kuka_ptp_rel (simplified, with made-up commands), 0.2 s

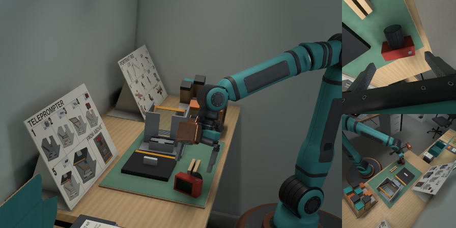R joints -21 -10 120 14 53 -40, 550 229 872, 20 28 -94, -81 59 0, 110. Base. Camera 764 1563 1542, -9 -93 -35, -99 6 10

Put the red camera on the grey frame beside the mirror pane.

PTP_REL {A1 -0.08, A2 0.26, A3 0.26, A4 0.07, A5 -0.52, A6 -0.07}
GRIP(110.0)
